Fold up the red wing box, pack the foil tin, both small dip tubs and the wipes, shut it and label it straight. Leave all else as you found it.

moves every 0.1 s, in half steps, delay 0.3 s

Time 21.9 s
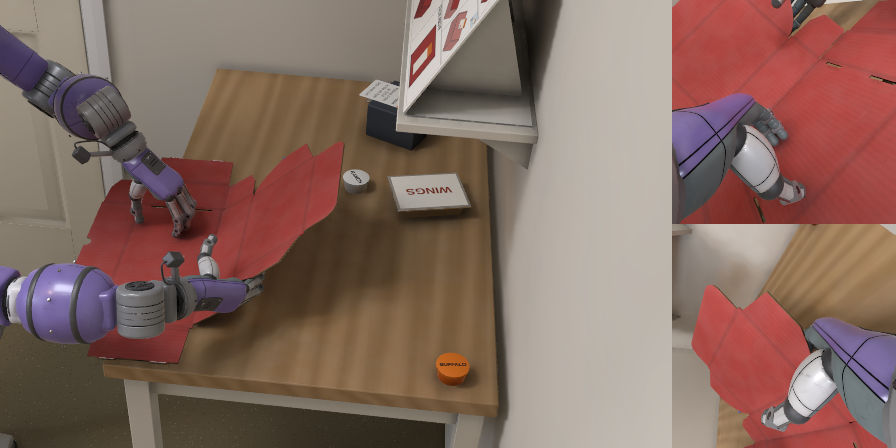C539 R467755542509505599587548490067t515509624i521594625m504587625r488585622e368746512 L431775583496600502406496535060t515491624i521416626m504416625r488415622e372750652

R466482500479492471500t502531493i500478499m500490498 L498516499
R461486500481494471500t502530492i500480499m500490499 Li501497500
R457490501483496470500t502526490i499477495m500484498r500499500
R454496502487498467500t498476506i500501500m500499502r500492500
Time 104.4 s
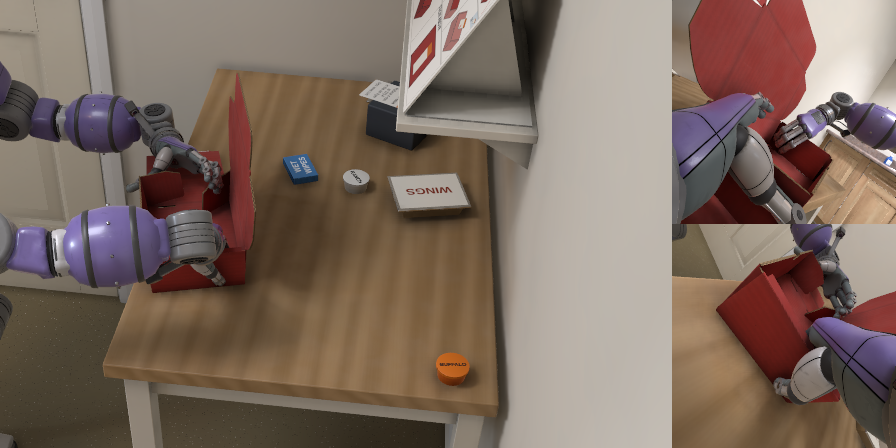C539 R461774547537592511468502595009t516544622i522569625m504567624r488564620e383725508 L434763592480522405410534527096t515536606i521370607m504369608r487370604e350762651

R500498504503500499500 Lr497501501
R501498503508500501500
R500500500512500502500
R501500496515500501500
R502500494515500501500
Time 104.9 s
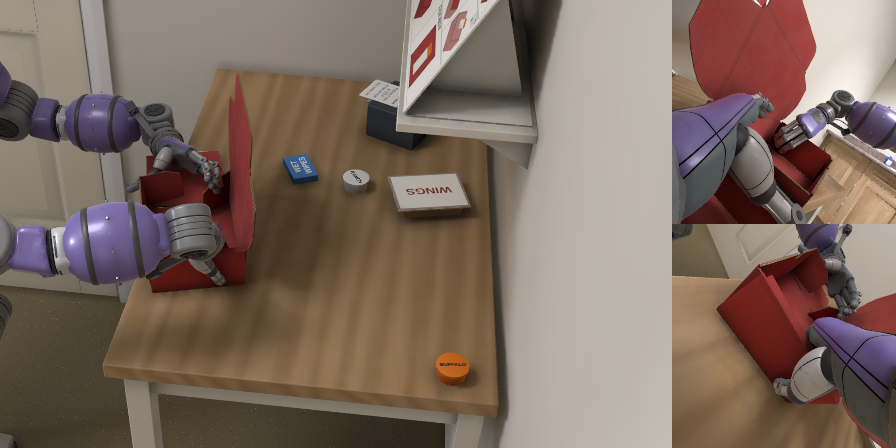C539 R461774547537592510468503595009t516544622i521569624m504566624r488563620e383725508 L434763592480522405410534527096t515536606i521370607m504369608r487369604e350762651

R502500494515500501500
R502500494515500501500 Lr497501501
R503500493514500503500
R503500493514500503500t502523488i499481493m501493497
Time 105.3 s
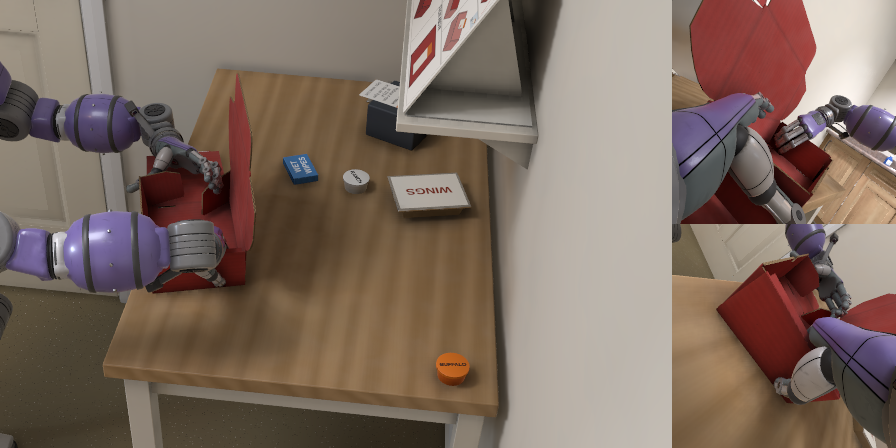C539 R461774547536592519467493594008t516545622i521568625m504567624r488565620e384725509 L434763592480522405410534527096t515536607i521370607m504369608r487369604e350762651

R502500494 Lt500500499
Lt501501499r497500501
hold
hold
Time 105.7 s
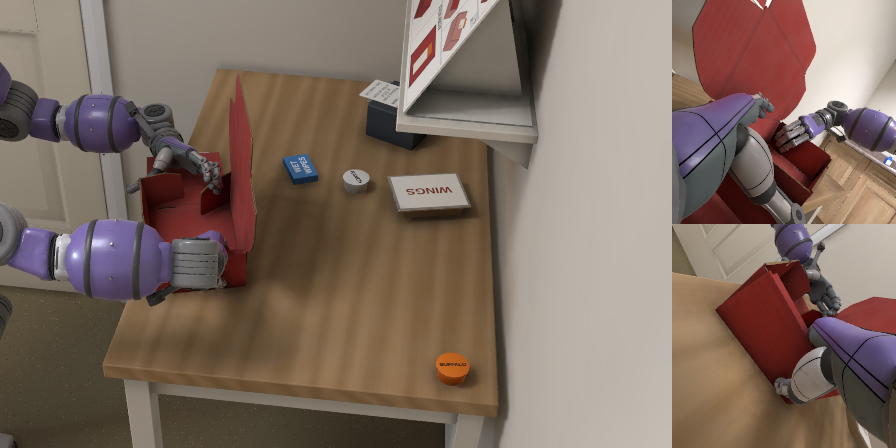C539 R462774546534590527468484593008t515545622i521568624m504567624r488566620e385723511 L434763591480522405410534527096t514536607i521370607m504369608r488370605e350762651

L503486499501502503500t500495505i500506505m500506505r499507505
L503466497507504498500t500489509i500512509m500512509r499512510
L503454497516508491500t500489509i500512510m500513510r501513510
L504454501523510485500t500491507i500512509m500512509r501513509
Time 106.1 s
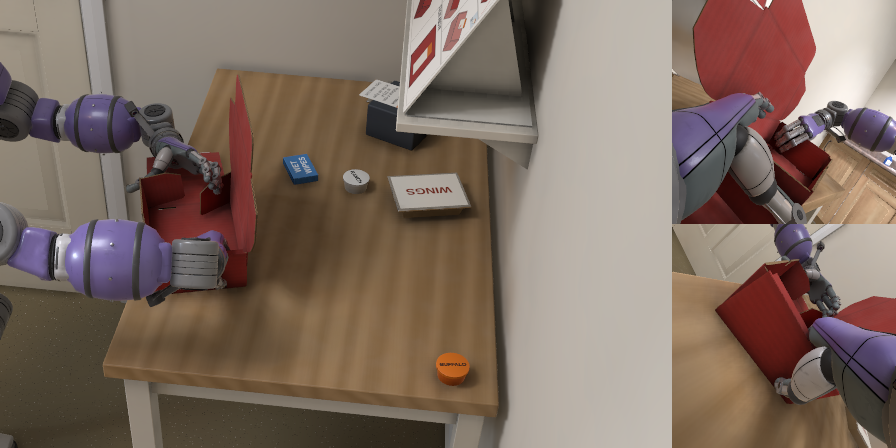C539 R462774546534590527468485593008t515545622i521568624m504567624r488566620e385723511 L434762591480522405410534527096t515536606i521370607m504369608r487369605e350762651

L505458504523512483500t500494504i500512508m500512508r500513508
L506460502524512481500t500495502i500514507m500512506r500513505
L507472498527512480500t500496502i500514505m500513503r500513503
L508480495527512480500t500494503i500512502m500512501r500511501
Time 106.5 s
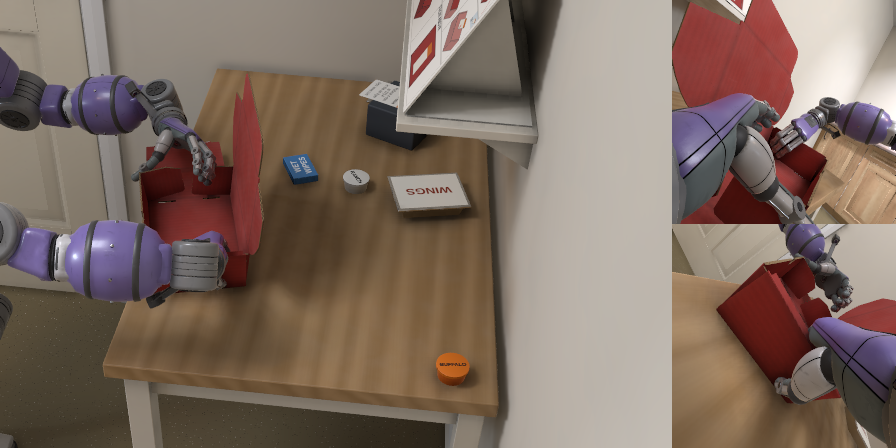C539 R462774546534590528468484593007t515545622i521568624m504567624r488565620e385723511 L435754592476537410415537538096t515524617i521385619m504385621r488386618e354759656

L512490492527512480500t500501500m500511500r500511500
L512496490527512478500t500506496i500505500m500505500r500505500
L512500490527512478500i500505500m500505500r500504500
Rt500523489 L513500488527514480500t499486505i500505501m500502500r500503500
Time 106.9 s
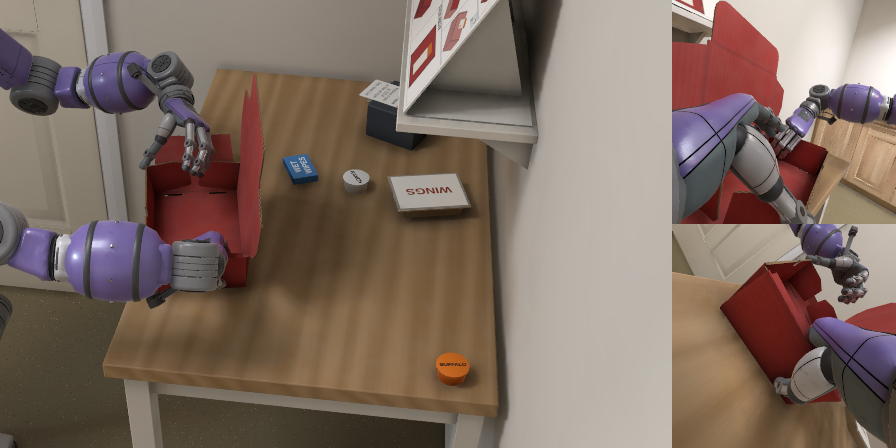C539 R462774546534590528468483593007t516545622i521568624m504566624r488563620e385723511 L436749591475557422425540553096t516520620i521403625m504402625r488402622e362753661

L513500488527514480500t499470509i500511501m500505500r500503500
L511502489525512479500t499477508i500506501m500502500
L511502487525512479500t499490503i500499500m500499500
L511502489527512480500t500496502i500504499m500506500r500505500
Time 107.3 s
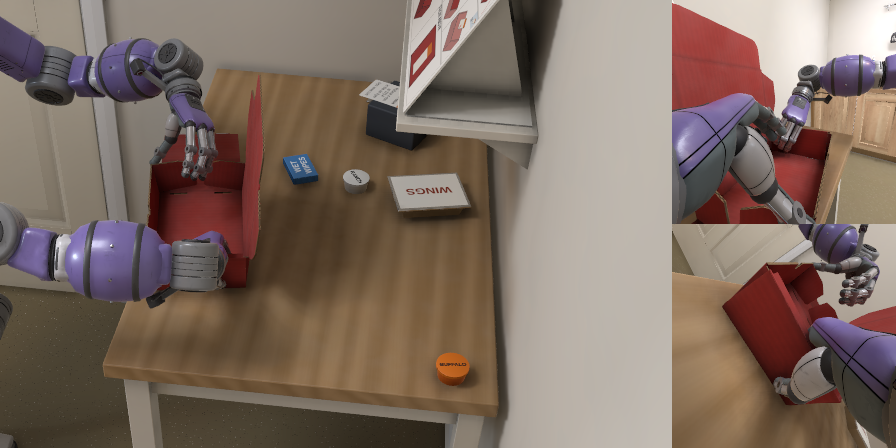C539 R462774545534590527468483593007t516545622i521568624m504566623r488562619e385723511 L439749590478576439438537569096t517522618i521409626m504407625r488408622e370748661

L511502489527512478500t500496502i500500499m500502500r500499500
L509506488525512479500t500493502i500505499m500506500r500502500
L509512488527512480500t500496501i500503500m500504500r500509500
L508518490527512480500t500497501i500504500m500505500
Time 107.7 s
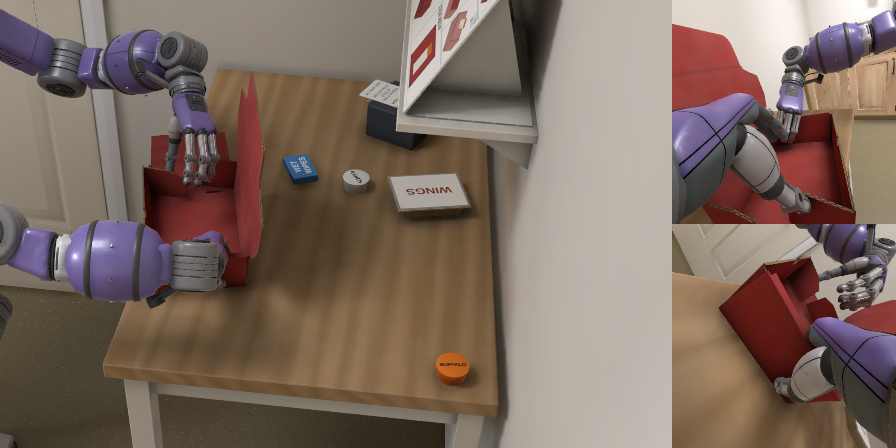C539 R462774546534590528468483593007t516545622i521568624m504566623r488563620e385723511 L442750588486589457450531581075t515503625i521416626m504412625r488412622e377743660

L508522490527512478500t500499498i500491500m500493500r500494500
L506526489527512478500m500492500
L506528489525512479500i500492500
L505534491525512479500
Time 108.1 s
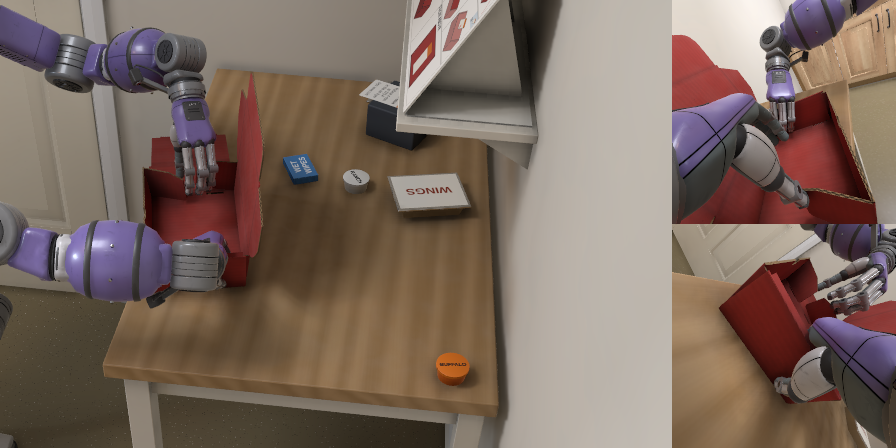C539 R462774546534590528468483593007t516546622i521568624m504566623r488564620e385723511 L444754587498597478462520590066t515499626i521419626m504416625r488419622e382739659

L505542491523512483500
L507552492520510486500
L508558495512506490500
L505554498507504494500
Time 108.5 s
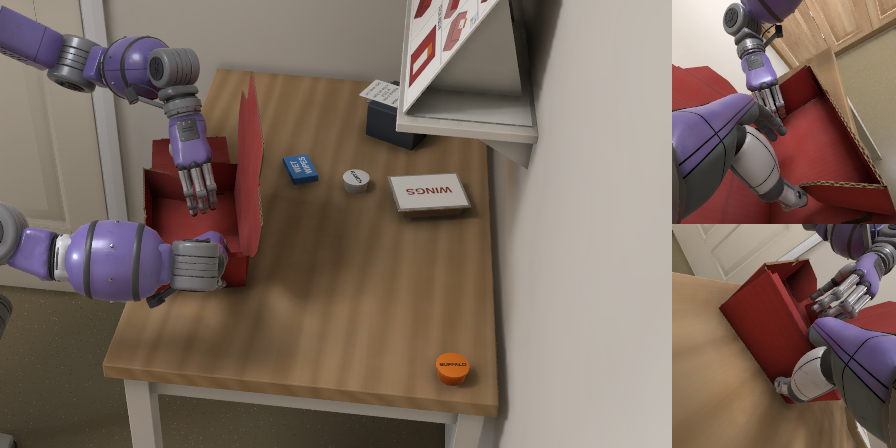C539 R462774546534590528468484593007t516546622i521568624m504566623r488564620e385723511 L446761585512599497473506596075t515498624i521408626m504408625r488408622e384738656

L503546499
L500536500501500498500
L500532500
L499530502
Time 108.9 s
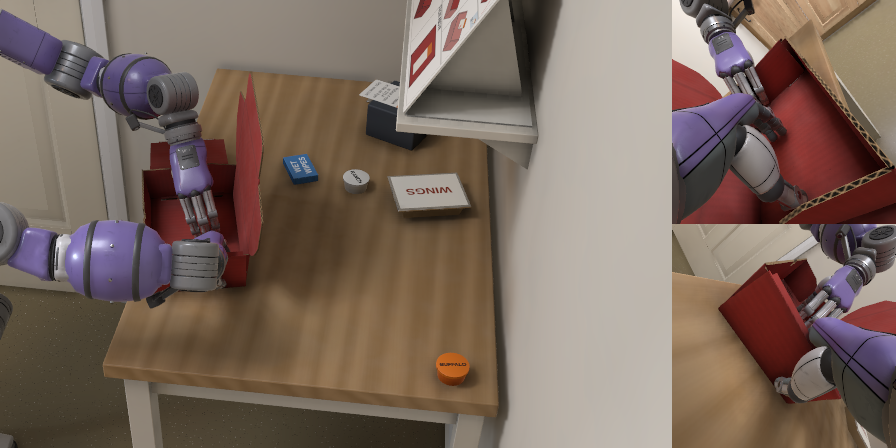C539 R462774546534590528468484593007t516546622i521568624m504566624r488564620e385723511 L448773585518598505478499597075t515498624i521408626m504408625r488408622e383740654

L500530504
Li500499500
hold
Li500498500
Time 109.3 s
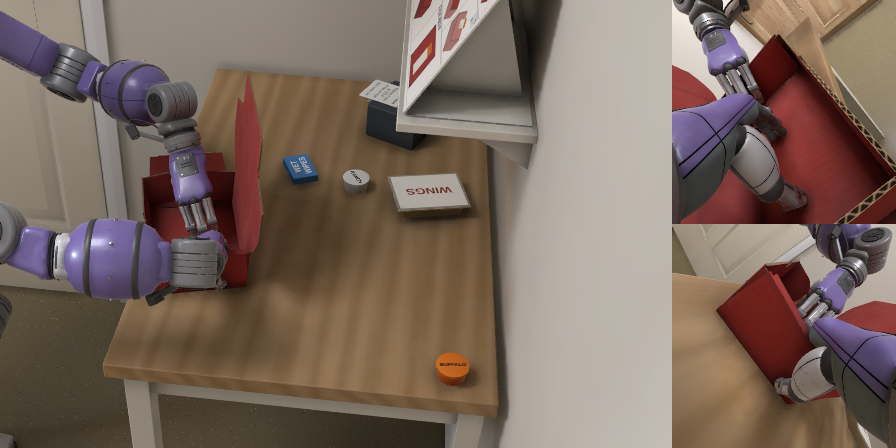C539 R462774546534590526468485594007t515545622i521567624m504566624r488565620e385723511 L448775584520598503478502598075t515499624i521409625m504408625r488408622e381741654

hold
R499500497 Lt501499501
R500500494
R501498492
R502498490 Li501498500
R501498485
R501498485
Li500499501
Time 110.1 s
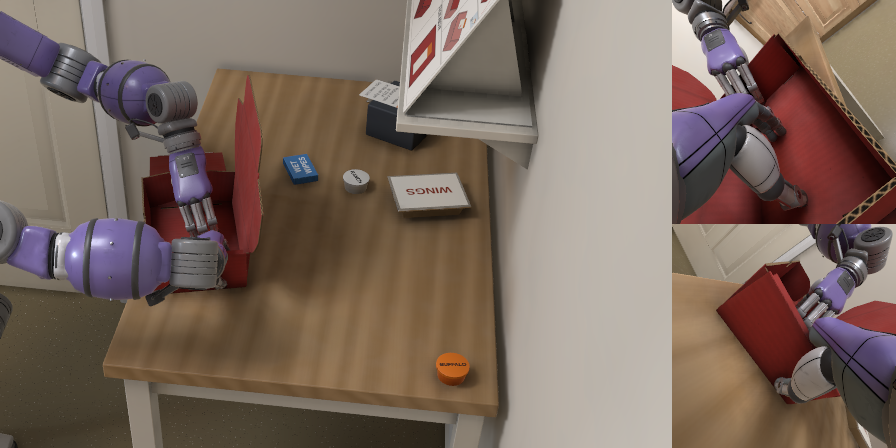C539 R462774546534590526468485594007t515545622i521567624m504566624r488565620e386723511 L448775584520598503478501598074t515498625i521409625m504408625r488408622e382741654

hold
R502498490 Lt502503500
L500530506i501501500
Lt502505499
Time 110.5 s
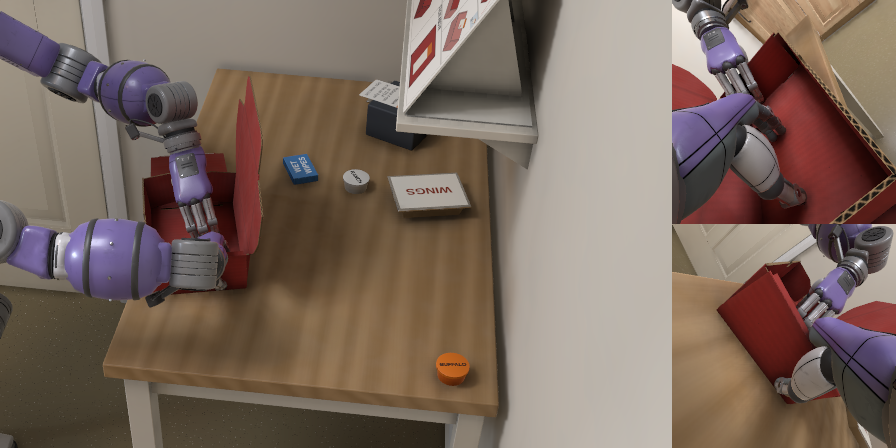C539 R462774545534590526469485594006t515545622i521567624m504566624r488565620e386723511 L448775584520598504478501598073t514496625i521407625m504408625r488408622e382741653

Li501502500
R501498492504498500500 Lt503506499i501502501
R501496492496498499500 Lt503506500i501503501
R500494494488498498500 Lt503506500
R500494494484498496500 Lt503506500
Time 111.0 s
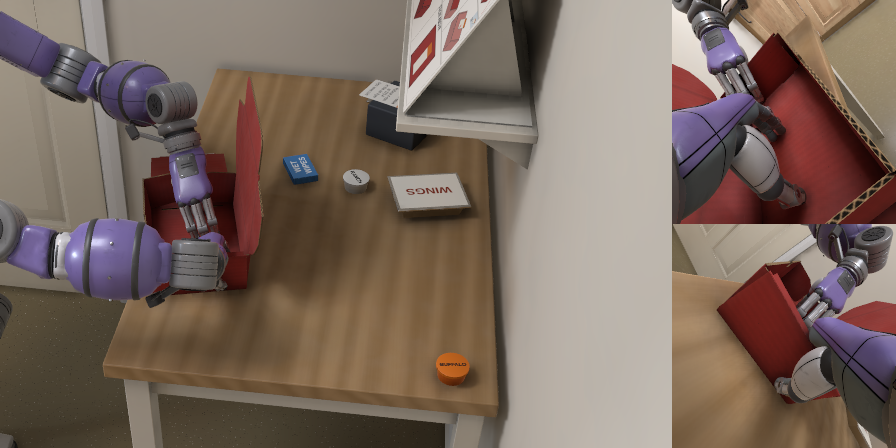C539 R462774544534590525469485594006t515546622i521567624m504566624r488565620e386722511 L448775584520598504478501598073t514496624i521406625m504408625r488408622e382741653

R500492494482498496500i499480494m500493498r500494498 Lt503506500
R500494494488500498500
Rt501522489i500479493m500492498 Lt504507500i500503501
hold
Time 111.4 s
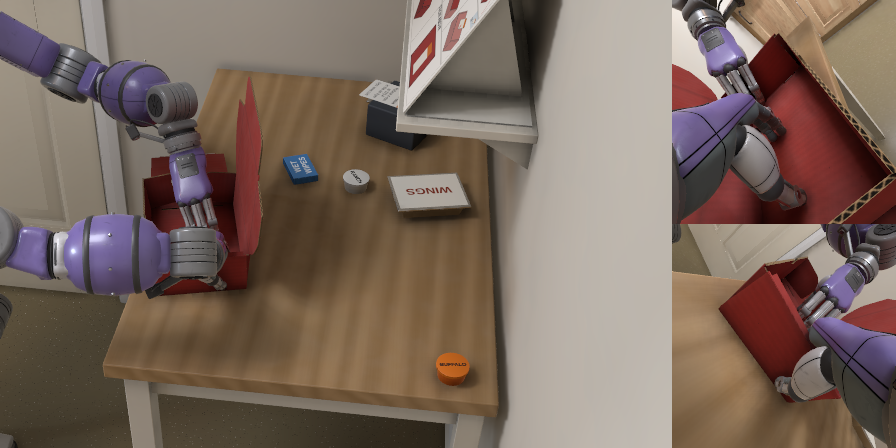C539 R462774544536592517468495595005t515547622i521568624m504567624r488565620e384724509 L448775583520598503478502598074t514497624i521408626m504408625r488408622e382741654

Rt501523488i500478492m500492497r500495498 Li500503500
Lt502499500i500502500m500501500
Lt501490500i500505500m500503500
R503496493501500498500t500521489i498480493 Lt501483500i500509501m500505500
R502498494500506487500t499517492i498482494m500494498r501496499 Lt501485500m500503500
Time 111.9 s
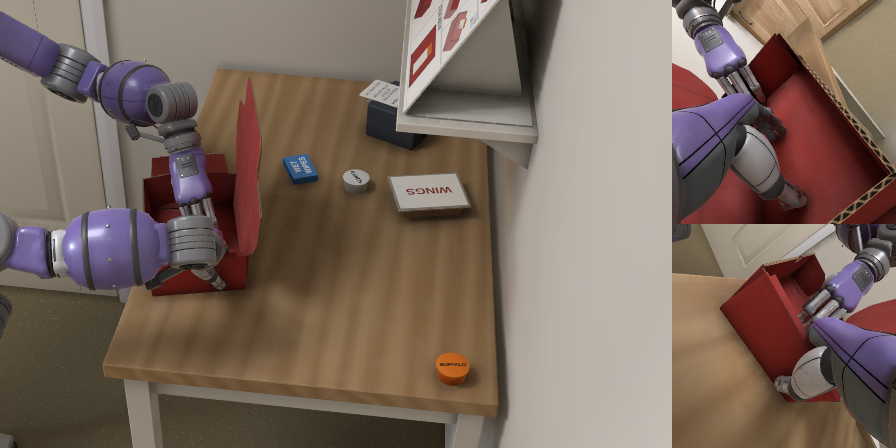C539 R462774544537592512468500595005t516547622i522568625m504566624r488564620e384724508 L448775583520598503478502598076t515499625i521407626m504408625r488408622e382741654

R501500496499512474500t499515493i499484495m500495498 Lt501490500i500509501m500501500
R501500498501514468500t499514494i500485495 Lt502496500i500507500m500498500
R503502499502514467500t500513495i500486496m500496499r500496499e448536457 Lt502499500
R503504499501512470500i499488497 Lt502502501i500505501m500498500
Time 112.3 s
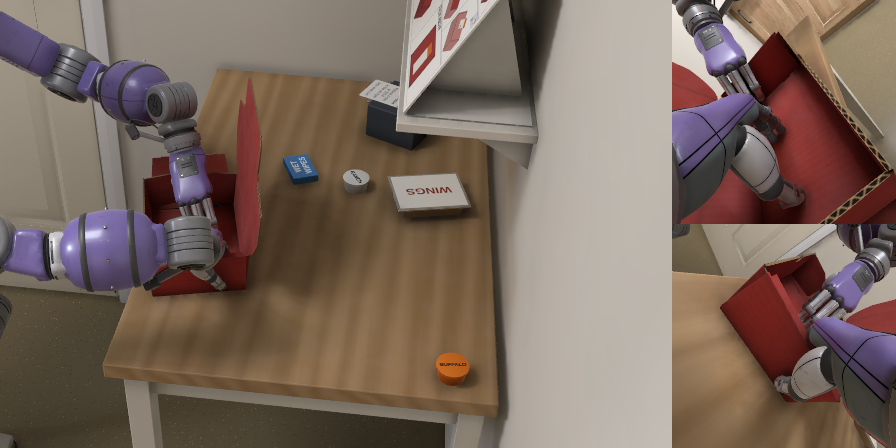C539 R462774544540591512469501595005t516546623i521568625m504566624r487563620e382726506 L448775584520598504478501598070t513494624i521406625m504412625r488408622e382741654

R503504499501510475500t499513494i499489497 Lt503502501i501504501m500498500
R505504498501508481500i499490497m501497499 Lt503503500
R505506498501504485500t499514494
R506508496502500488500 Lt503504500i501503501
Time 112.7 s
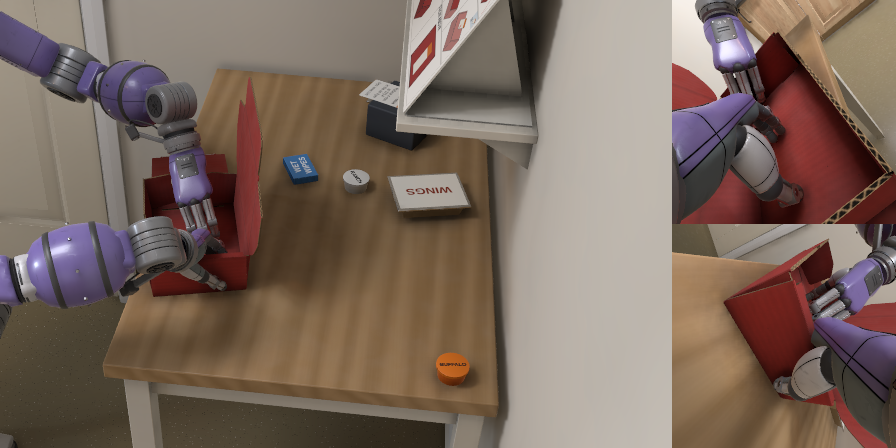C539 R461773544560580507479507598006t516545624i522566624m504566624r488564620e371734497 L448776584520598504478501597069t512492624i520406625m504411625r488408622e382741653

R506510496502500488500i499491498
R506512496502500488500r500497499
R506514496500500487500t497515494 Lt503505500i501502500
R504516495501498485500
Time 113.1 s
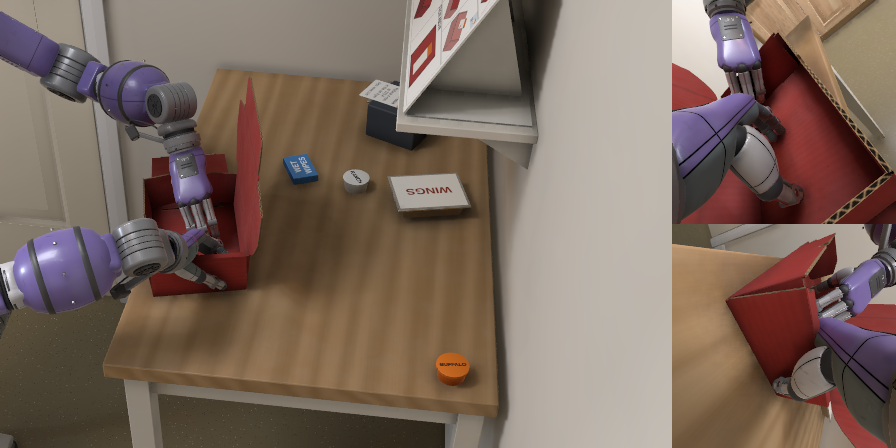C539 R462773545566574506483507598007t517544624i522566624m505566624r488563620e368737495 L448776584520598503478501598069t513492624i520407625m504409625r488408622e382741653

R504518495502498484500 Lm500499500
R504520495502498484500
R504522495502498484500t500518492i498492498r500500501
R504522495502498484500
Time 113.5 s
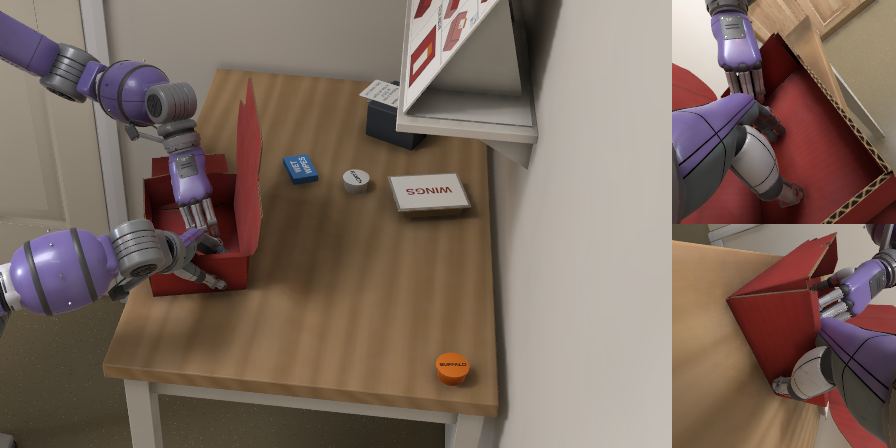C539 R462773545569572506484507598007t517543624i522566624m505565624r487563620e366737495 L448776584520598504478501598069t512492624i520406625m504409625r488408622e382741653

hold
R502524494r500498499
hold
hold
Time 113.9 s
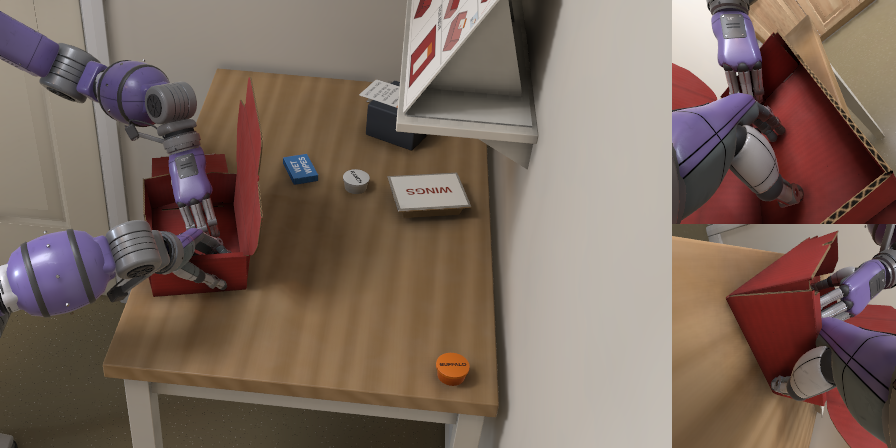C539 R462773545571570505486507599007t519544624i521566625m505566624r487564621e366738495 L448776584520598504478501598070t512492624i520406625m504408625r488408622e382741653

R504516495501496498500t500527486i499486496m500494498r501497499
R507508494498496510500t501534480i499482494m500491497r501496499
R508506490500496511500t502534480i500481494
R507504488501496509500i500481493m500491497
R506504485502498507500
R506506483502500507500i499480493
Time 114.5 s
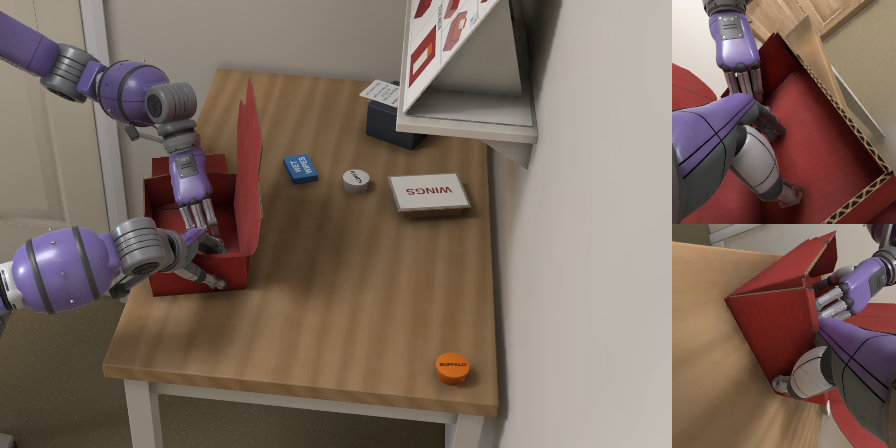C539 R462773544566575505484508598005t518546623i520566624m505565624r488564621e368736496 L448776584520598504478501598070t513492624i520407625m504408625r488408622e382741653

hold
R505504487499502504500
R505504487t503530482r500494498
hold
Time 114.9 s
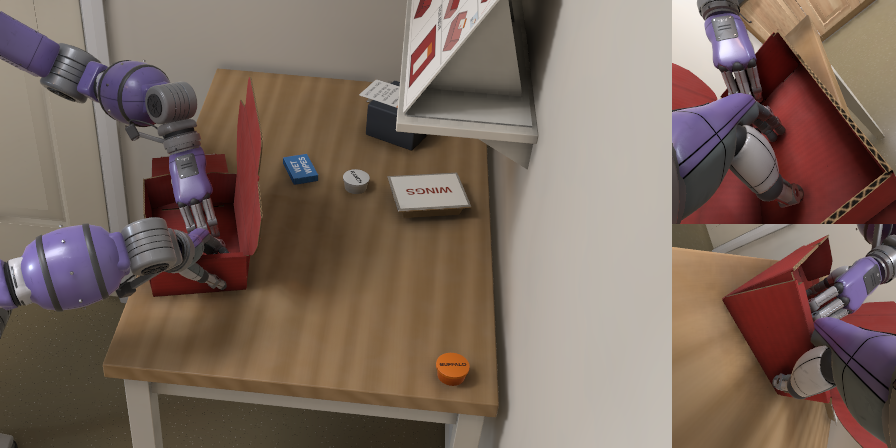C539 R462773544561579507481506598003t518548623i521566625m504566624r488565621e371734497 L448776584520598504478501598070t513492624i520406625m504408625r488408622e382741653

hold
R505508487501502498500
R504512489500502494500
R504514489501502492500
R504516489501502492500
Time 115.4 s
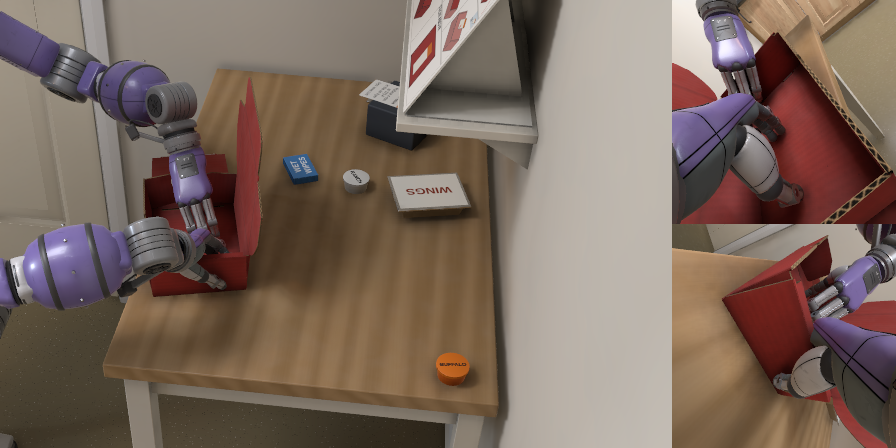C539 R462773544560579507481506598003t518548623i521566625m504566624r487565621e371734497 L448776584520598504478501598070t513492624i520406625m504408625r488408622e382741653

R502520488501502492500
R502522490499500491500
R504524491500500489500t502531480r500496499
R504526491500500487500
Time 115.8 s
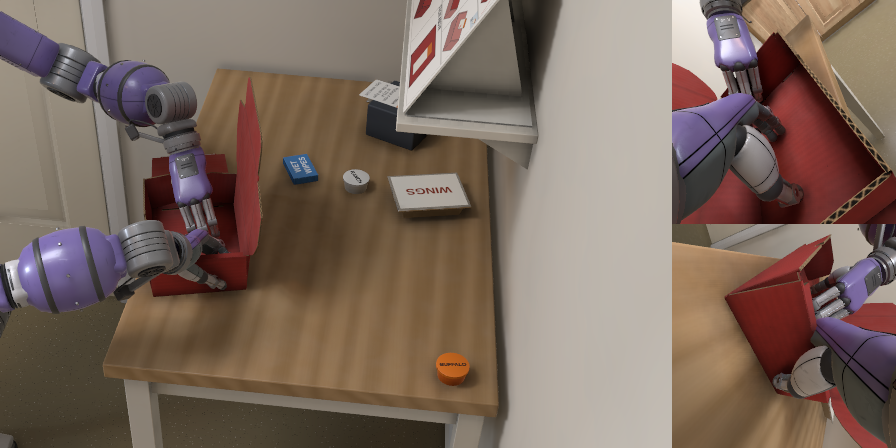C539 R462773544564576507482506598003t518548623i521566625m504566624r487565621e369736496 L448776584520598504478501598070t513492624i520406625m504408625r488408622e382741653

R502528490500500487500
R502530490500498487500
hold
hold
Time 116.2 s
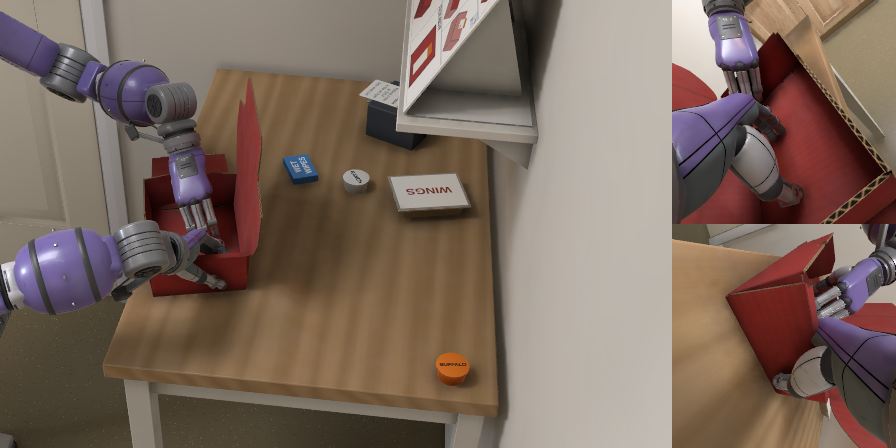C539 R462773544566574506483506598003t519548623i521566625m504566624r487565621e368736496 L448776584520598504478501598070t512492624i520406625m504408625r488408622e382741653

hold
R504532491501498485500t501528483i499483494m500492497
R501534492502500484500t501525486i499485495m500493498r501496499
R501538492501500481500t500523487i499486496r501497499
R502540490499498480500t500522488i499487496m500494498
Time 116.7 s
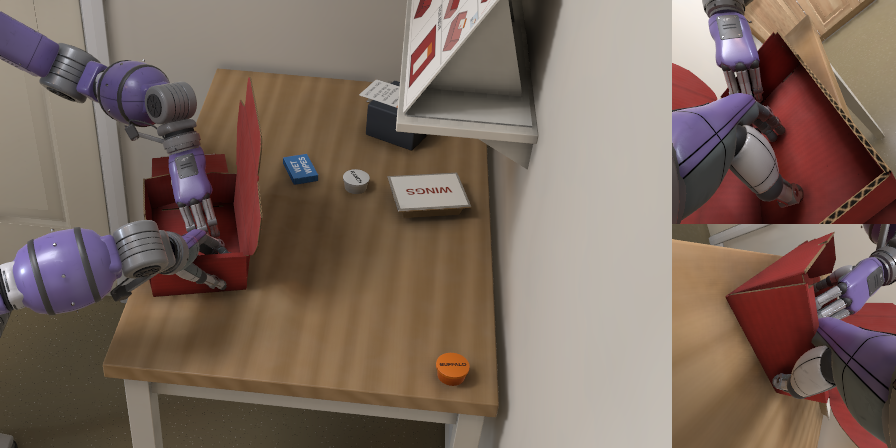C539 R462773544567574506484507598003t519548623i521566625m504566624r487565621e368737496 L448776584520598504478501598070t512492624i520406625m504408625r488408622e382741653

R502540490t500521489r500497499
Ri499488496
Rt500520490i500488497
Rm500495498
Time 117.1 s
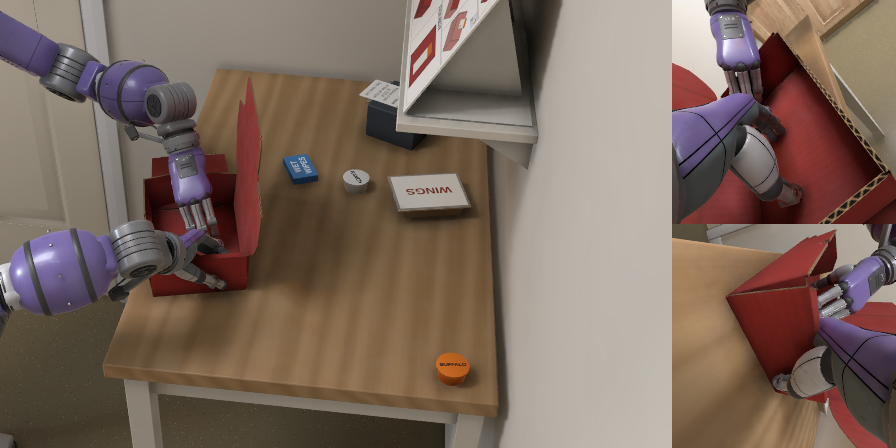C539 R462773544569573505486507599004t518547623i521566625m504566624r488566621e367737495 L448776584520598504478501597070t512492624i520406625m504408625r488408622e382741653

Ri500489497
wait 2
R503540493t499515493i499491498m500496499r500498499
Rt499513494i499493498m500497499r500498500
R502542494t498511495i499494498r500499500
Rt498510496i500495499m500498500
Rt498509496r500498499
Rt498508497
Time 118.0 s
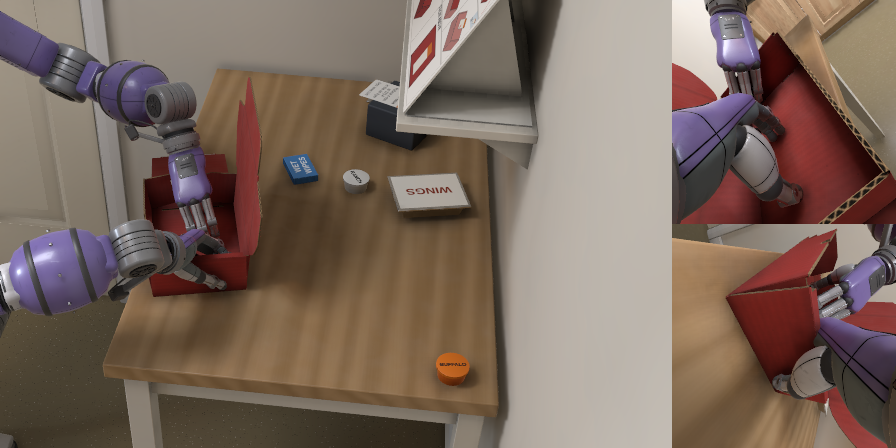C539 R462773544569572504486507599005t518546623i521566625m504566624r488566622e367737495 L448776584521598504478501597070t512492624i520406625m504408625r488408622e382741653

Ri499496499r500499500
Rt498508497
Rt498508497
Rt498507497i500497499
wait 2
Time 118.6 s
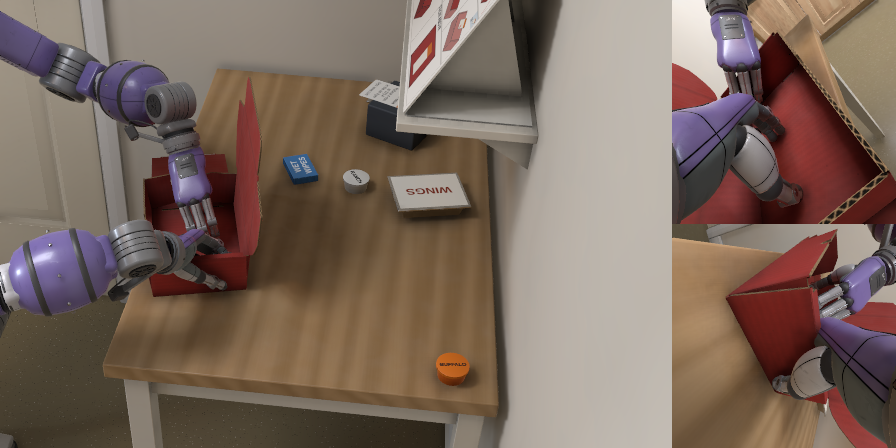C539 R462773544569572505486507599006t518545624i521566625m504566625r488565622e366738495 L448776584521598504478501597070t512492624i520406625m504408625r488408622e382741653

hold
R501542496500496483500t498506498m500499500
R501544498i500498500
R500544500500496483500t498505498
R499546502500496483500
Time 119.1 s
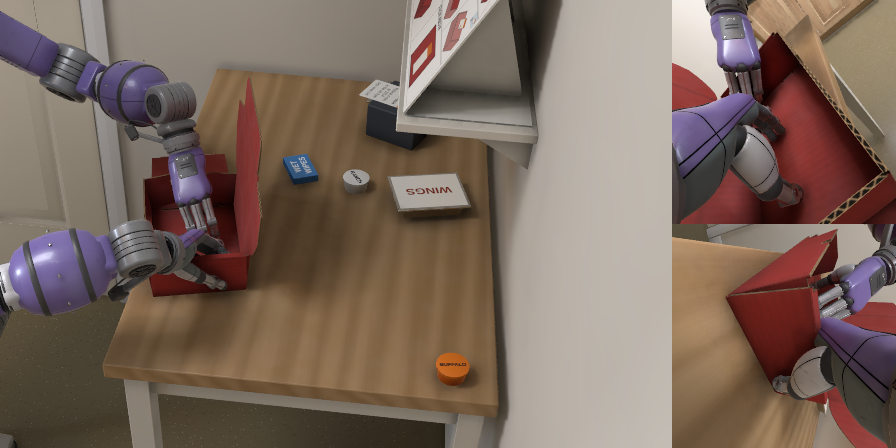C539 R462773544569572504486507599006t518545623i521566624m504566625r488565622e366738495 L448776584521598504478501597070t512492624i520406625m504408625r488408622e382741653

R499546502500496483500r500499500
R501546503
Rm500501500
Rr500499500
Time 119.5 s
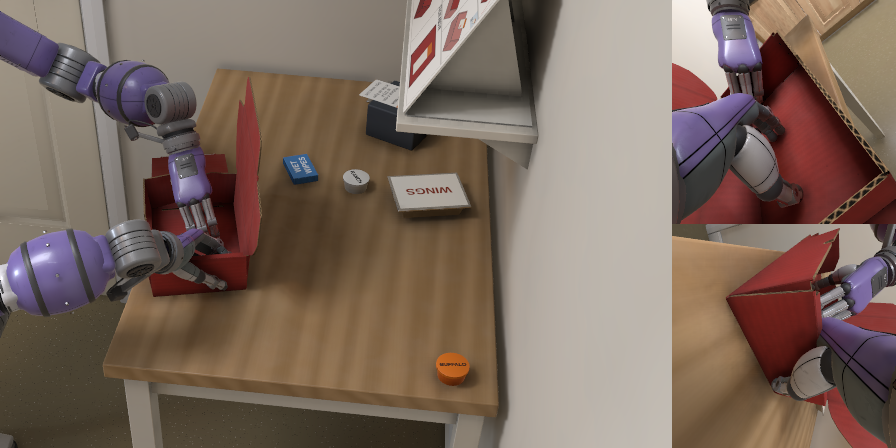C539 R462773545571570504487508599007t518543624i521565625m504565625r488565622e366738495 L448776584521598504478501597070t512492624i520406625m504408625r488408622e382741653

hold
hold
Rr500499500
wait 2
R501546498t499512495i500497499m500498499r500499500
R501546496t500519492i499494498m500496498r500498499
Rt500520492i499493498
R501544498501494485500
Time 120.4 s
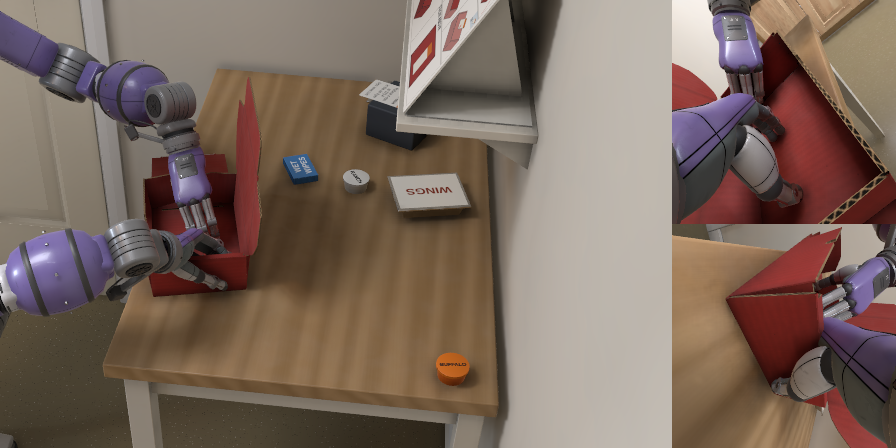C539 R462773545571570503487508599008t517542624i521565625m504566625r488563622e365739495 L448776584521598504478501597070t512492624i520406625m504408625r488408622e382741653

Rm500499500
hold
hold
L500504506502496505500
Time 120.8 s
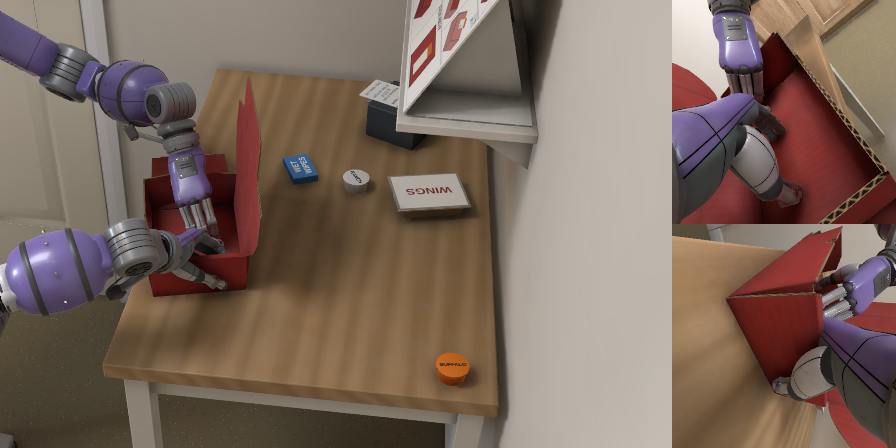C539 R462773545571570502488509599005t517543624i520563624m504564624r488562621e365739495 L448776584521598504478501597070t512492624i520406625m504408625r488408622e382741653

L498480506502492505500t503505500i501504501m500501500r500501500
R501544498 L501458503499484504500t501501500i501505501m500502500r500502500
L502450501497474503500i500503500
L502452501497468503500
L502456501497466503500
